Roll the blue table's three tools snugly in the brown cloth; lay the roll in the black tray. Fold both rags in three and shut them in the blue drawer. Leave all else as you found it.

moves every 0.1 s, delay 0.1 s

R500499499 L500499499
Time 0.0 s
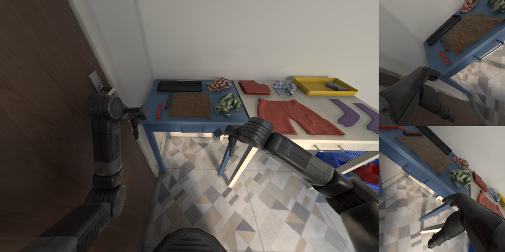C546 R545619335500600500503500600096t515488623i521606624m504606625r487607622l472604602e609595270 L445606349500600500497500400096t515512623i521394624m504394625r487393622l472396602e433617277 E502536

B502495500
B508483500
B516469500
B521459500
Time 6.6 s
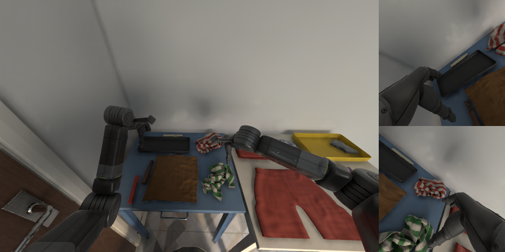C538 R546625352500600500503500600096t515488623i521606624m504606625r487607622l472604602e612583284 L445611366500600500497500400096t515512623i521394624m504394625r487393622l472396602e430616288 E502536

hold
hold
hold
E501507
E505527
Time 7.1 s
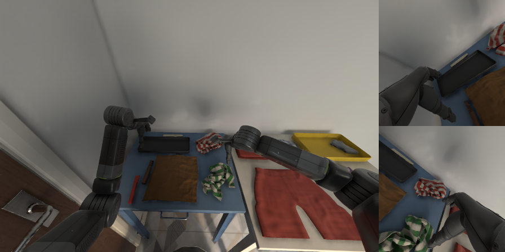C538 R546624352500600500503500600096t515488623i521606624m504606625r487607622l472604602e612583284 L446611366500600500497500400096t515512623i521394624m504394625r487393622l472396602e430616288 E502536

E510554
E513572
E513569
hold
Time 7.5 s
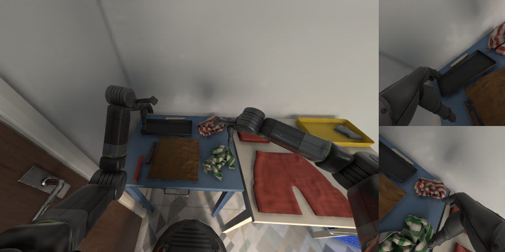C548 R550621352500600500506500600096t515488623i521606624m504606625r487607622l472604602e614580282 L450608369500600500494500400096t515512623i521394624m504394625r487393622l472396602e432613291 E503546

hold
hold
hold
hold
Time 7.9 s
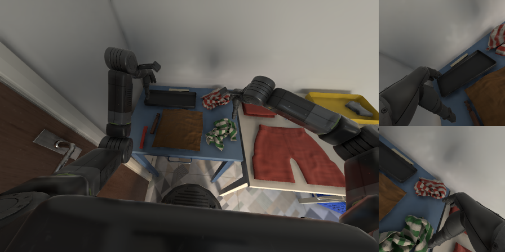C557 R553618353500600500509500600096t515488623i521606624m504606625r487607622l472604602e615577281 L454605373500600500491500400096t515512623i521394624m504394625r487393622l472396602e434610295 E505555

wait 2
Le495499500
Le481495501
Le468489501
Le460485502
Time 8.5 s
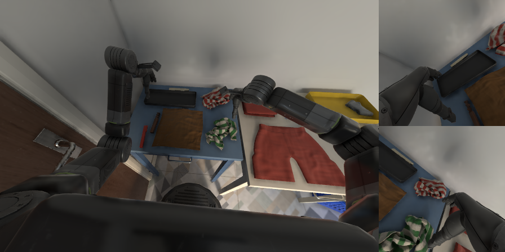C557 R553618353500600500509500600096t515488623i521606624m504606625r487607622l472604602e615576281 L454605373500600500491500400096t515512623i521394624m504394625r487393622l472396602e431609295 E505555

Le460482502
Le462479502
Le465476502
R500499499 L500499499
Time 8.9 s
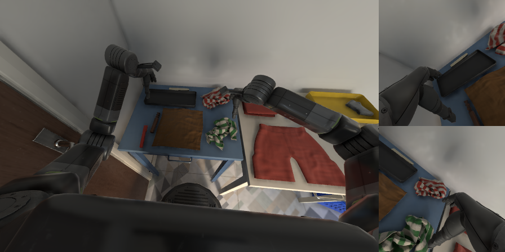C557 R553618353500600500509500600096t515488623i521606624m504606625r487607622l472604602e615576281 L454604373500600500491500400096t515512623i521394624m504394625r487393622l472396602e419604296 E505555

hold
hold
hold
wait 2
Le515507500
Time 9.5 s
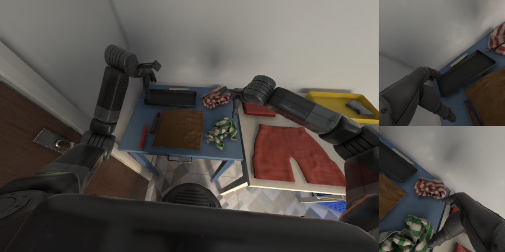C557 R553618353500600500509500600096t515488623i521606624m504606625r487607622l472604602e615576281 L454605373500600500491500400096t515512623i521394624m504394625r487393622l472396602e419604296 E505555

Le527512500
Le535514499
Le534511499
Le529508499
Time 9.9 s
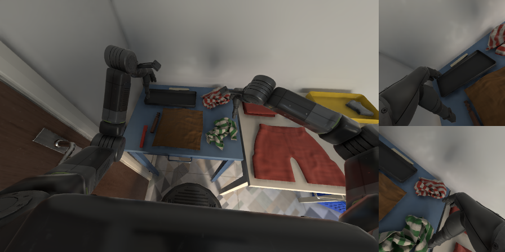C557 R553618353500600500509500600096t515488623i521606624m504606625r487607622l472604602e615576281 L454604373500600500491500400096t515512623i521394624m504394625r487393622l472396602e427608295 E505555

hold
R499499499
hold
hold
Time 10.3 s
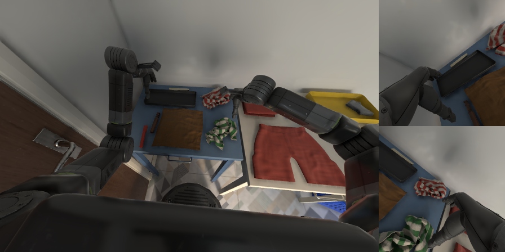C557 R553618353500600500509500600096t515488623i521606624m504606625r487607622l472604602e615576281 L454605372500600500491500400096t515512623i521394624m504394625r487393622l472396602e435610295 E505555

hold
hold
B508500500
B520500500
B532500500
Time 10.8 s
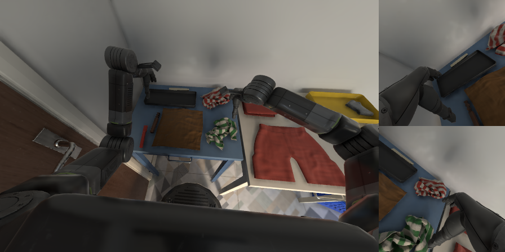C557 R553618353500600500509500600096t515488623i521606624m504606625r487607622l472604602e615577282 L454604373500600500491500400096t515512623i521394624m504394625r487393622l472396602e435610296 E505555

B534500500
B527500500
hold
hold
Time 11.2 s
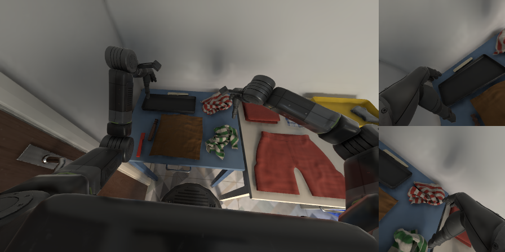C557 R553619352500600499509501600096t515488623i521606624m504606625r487607622l472604602e615576279 L454605372500600500491499400096t515512623i521394624m504394625r487393622l472396602e434610293 E505555

hold
hold
hold
hold
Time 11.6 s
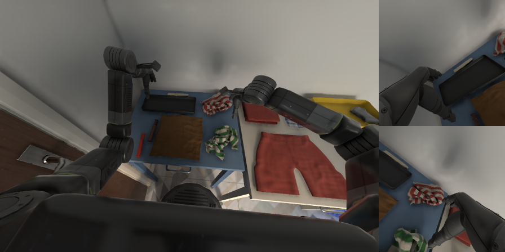C557 R553617353500600501509499600096t515488623i521606624m504606625r487607622l472604602e615576282 L454604372500600501491501400096t515512623i521394624m504394625r487393622l472396602e435610296 E505555

hold
hold
hold
hold
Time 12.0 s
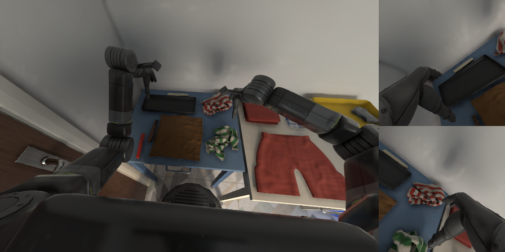C557 R553618352500600500509500600096t515488623i521606624m504606625r487607622l472604602e615576280 L454605372500600500491500400096t515512623i521394624m504394625r487393622l472396602e435610295 E505555

hold
L504504505t500497501i500503501m500504500r500504500l500503502e496498501
L509508511501500500500t500491501i500509501m500509500r500510500l500507504e493497502
L512512513t500488501i500511501m500512500r500512500l500509504e496498502
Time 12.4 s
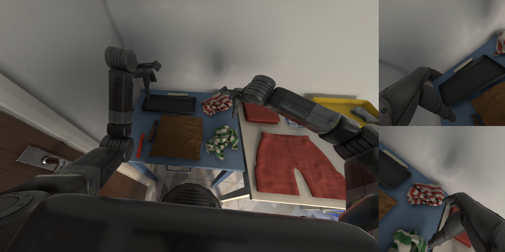C557 R553618353500600500509500600096t515488623i521606624m504606625r487607622l472604602e615576281 L454605373500600500491500400096t515511623i521395624m504395625r487394622l472396603e434610295 E505555

L512512513t500488500i500512500m500512500r500512500l501509504e502499501
L512511513502500499500t500489500i500511500m500512500r500512500l501508503e501498502
L511510514t500488500i500511500m500512500r500512500l500509502e496496503
L511512513t500487500i500511500m500512500r500512500l500512501e498497503
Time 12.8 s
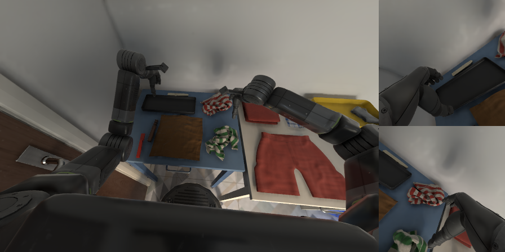C557 R553618353500600500509500600096t515488623i521606624m504606625r487607622l472604602e615576281 L459610379500600501491501400070t515496624i521411626m504410625r488411622l473408608e434609296 E505555

L511511514501500500500t500489500i500511500m500512500r500512500l500513500
L512511513502500500500t500499500i500503500m500501500r500505500l500506500
L512511513t500492499i500505499m500502499r500505500l500505500e503496504
L512511513t499500500i500503500m500503500r500502500l500502500e498494505
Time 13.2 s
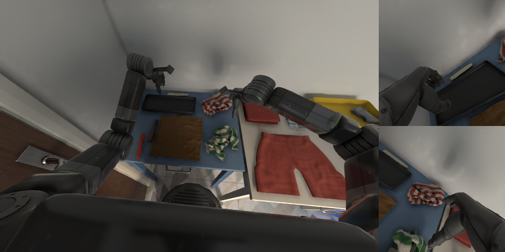C557 R553618353500600500509500600096t515488623i521606624m504606625r487607622l472604602e615576281 L464615385500600503491503400045t515484625i521423626m504423625r488424622l473423609e434607298 E505555

L510511514502500500500t500496500i500504500r500502500l500502500e499494506
L511512513t500497500i500501500m500500501e505496505
L512512513t501482497i500508499m500503499e504495505
L512510513501500499500t500499500i500501500m500502500e502492507
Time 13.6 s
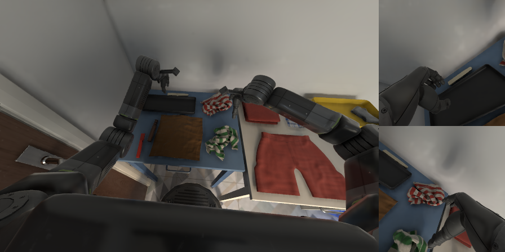C557 R553618353500600500509500600096t515488623i521606624m504606625r487607622l472604602e615576281 L468620390500600505491505401039t515480624i521427625m504426625r488427622l472425609e435605299 E505555

L511511514e502492507
L510511513502500500500e503492507
L511511513502500500500e503491507
L509512512e504492506
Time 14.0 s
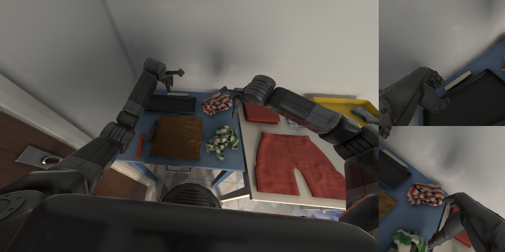C557 R553618352500600500509500600096t515488623i521606624m504606625r487607622l472604602e615576281 L473624396500600506491506401035t515478624i521428625m504428625r488427622l472425609e436602302 E505555

L508512512
L507513511501500500500
L507512511
L507513511
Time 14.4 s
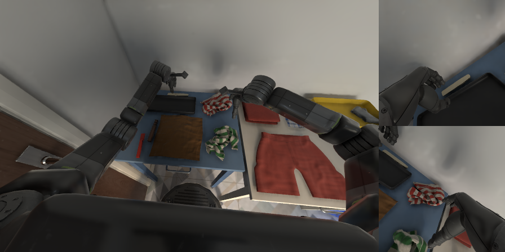C557 R553618353500600500509500600096t515488623i521606624m504606625r487607622l472604602e615576281 L477630401500600507491507401036t515479624i521428625m504428625r488427622l472425609e439599305 E505555

L507513511501500499500
L507513511
L506512510502500500500
L504508506
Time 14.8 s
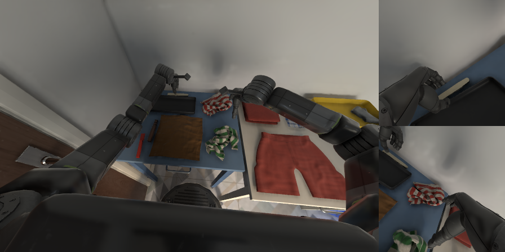C557 R553618352500600500509500600096t515488623i521606624m504606625r487607622l472604602e615576281 L480635406501600508491508401036t515479624i521428625m504428625r488427622l472425609e443597307 E505555

hold
hold
hold
hold
hold
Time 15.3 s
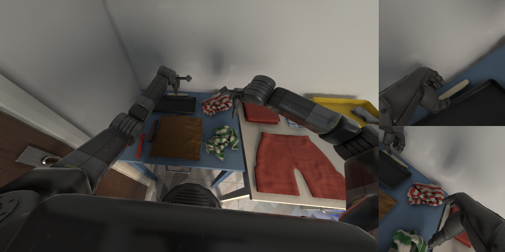C557 R553618352500600500509500600096t515488623i521606624m504606625r487607622l472604602e615576280 L481638407501600509491509401036t515479624i521428625m504428625r488427622l472425609e445596307 E505555

hold
L499498499
hold
hold
L499498499
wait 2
L500503502499500500500t500498500i500501500m500501500r500502500l500502500
L501507505498500500500t501492499i500504499m500502499
L502510507497500500500t500498500i500501500m500501500
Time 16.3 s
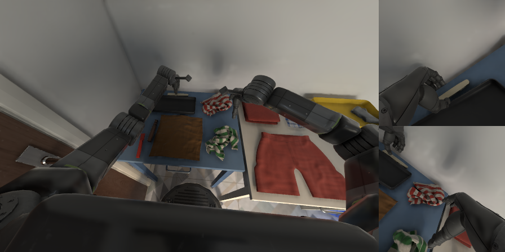C557 R553618353500600500509500600096t515488623i521606624m504606625r487607622l472604602e615576281 L481638408501600508491508401034t515477624i521429625m504428625r488428622l472426609e446596308 E505555

L502510506497501500500t500493499i500504500m500503500
L501509507498501500500t500503500i500499500m500501500
L501509506498501500500i500499500
L500509503t500504501m500499500
